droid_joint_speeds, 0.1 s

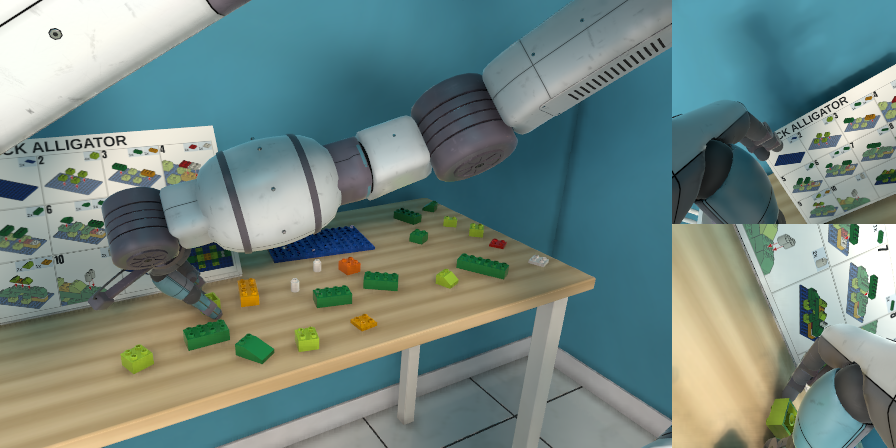R joints 56 -14 -88 57 3 -98 64, 600 242 759, 1 -57 -82, 100 2 0, 27, tips 21 25 153, 22 91 155, 8 54 92. L joints 33 53 -3 112 50 -89 20, 637 451 1133, 0 0 -100, -100 0 0, 119, tips 21 14 152, 30 -130 154, 6 -130 154. Torso joints 561. Base. Camera -151 461 1199, 78 -50 -37, -53 -85 1

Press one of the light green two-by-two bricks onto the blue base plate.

[0.00, 0.00, 0.00, 0.00, 0.00, 0.00, 0.00, 0.83, -0.002, 0.016, 0.000, 0.000, 0.000, 0.000, 0.000, 0.000, 0.000, 0.00, 0.00, 0.00, 0.00, 0.00, 0.00, 0.00, 0.00, 0.000, 0.000, 0.000, 0.000, 0.000, 0.000, 0.000, 0.000, 0.000, 0.000, 0.000, 0.000, 0.00]
